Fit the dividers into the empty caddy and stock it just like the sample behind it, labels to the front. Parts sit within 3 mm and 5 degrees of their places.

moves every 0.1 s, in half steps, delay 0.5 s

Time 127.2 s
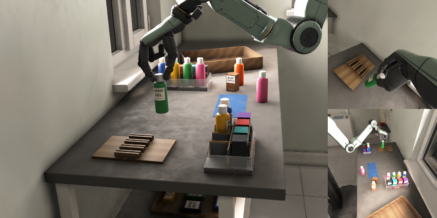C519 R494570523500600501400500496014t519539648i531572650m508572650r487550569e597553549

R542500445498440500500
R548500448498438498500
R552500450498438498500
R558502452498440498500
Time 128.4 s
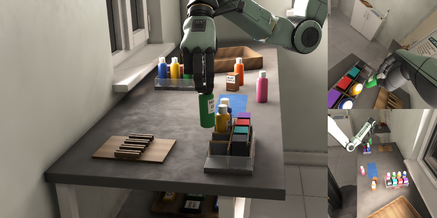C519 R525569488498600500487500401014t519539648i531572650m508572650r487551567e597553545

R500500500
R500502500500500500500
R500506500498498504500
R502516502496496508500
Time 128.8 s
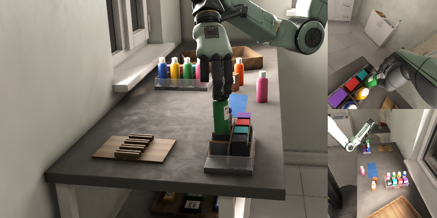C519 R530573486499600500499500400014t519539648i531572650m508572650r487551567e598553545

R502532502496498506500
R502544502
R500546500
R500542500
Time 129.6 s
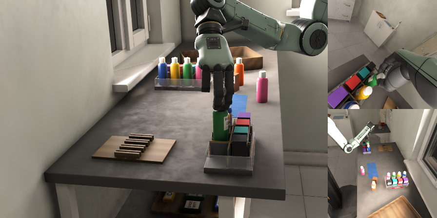C519 R530582487496600497500497400014t519539648i531572650m508572650r487551567e602555547

hold
R500496500
R500494500
R500494500500502502500
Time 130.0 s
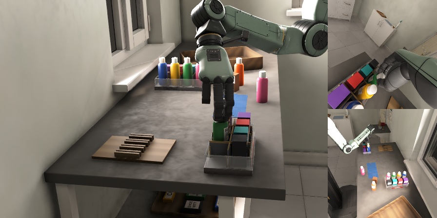C519 R530587487496600497500497400014t519539648i531572650m508572650r487551567e604555548

R500496500502504502500
R500502500
R500506500
hold
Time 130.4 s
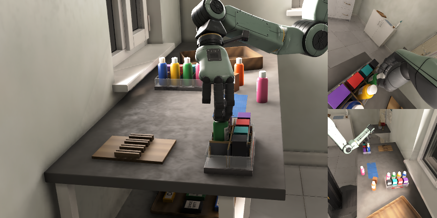C519 R530586487496600497500497400014t519539648i531572650m508572650r487551567e604555547

hold
hold
Rt500505499i499497499m500497499
R500500500t501500500i500499500m500499500
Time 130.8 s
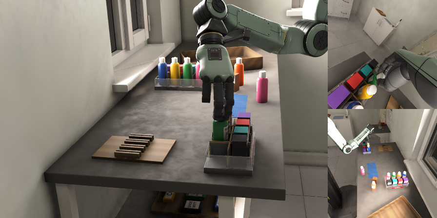C519 R530587487495600498498498400014t519539648i531572650m508572650r487551567e605556547

Rt500499500i500501500m500501500
hold
Rt500500499i500502500m500502500
Rt500499500
Rt500495500i500505500m500505500r500500501
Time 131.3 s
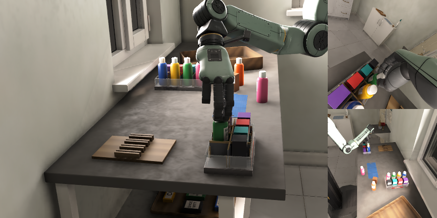C519 R530587487495600498498498400015t519538649i531572650m508572650r487551567e605556548

Rm500506499r500498506
Rt500497500r500497508
Rm500502500r500498508
R500486500r500500506
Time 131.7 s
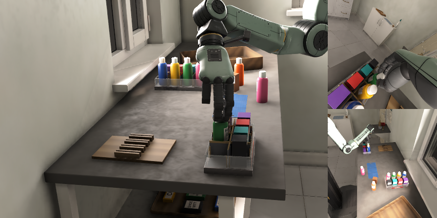C519 R530587487495600498498498400019t519537648i531574650m508574650r487551567e605556547

R500462500500502500500r500500504
R498440506500514500500i499501500
R494422514500530500500r500500501
R487420528500544498500
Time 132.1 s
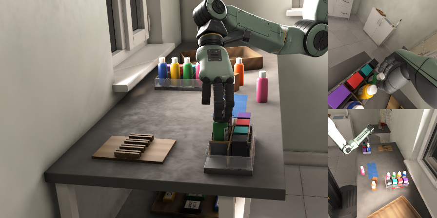C519 R530587487495600498498498400028t519533648i531579650m508580649r487548575e605556547

R478430543500552496500
R470444557500554496500
R466462567500556498500
R461478573500558498500
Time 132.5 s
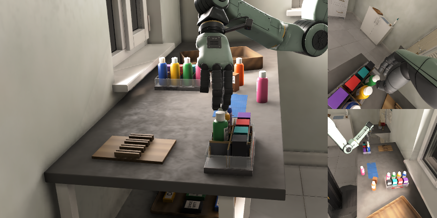C519 R529574488495600499486498401028t519532648i530579650m508580650r487548579e603555547

R461488575500558498500
R461494579500558498500
R459500581500558498500
R459502581502554498500
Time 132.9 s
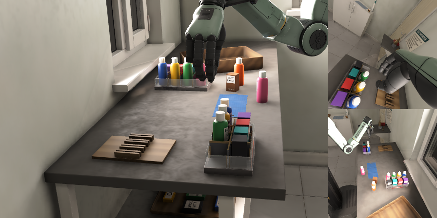C519 R523562500497600500447498415028t519532648i530580650m508580650r487548579e603555549

R463504573502546498500
R472510557500534500500
R483522537502522500500
R491524518502514500500
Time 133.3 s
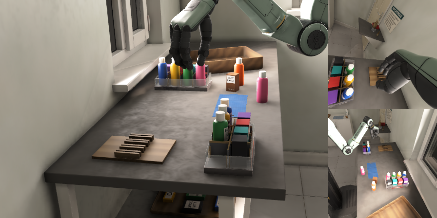C519 R514560517499600499415499447028t519532648i530580650m508580650r487548579e604556552

R498512506
hold
hold
hold
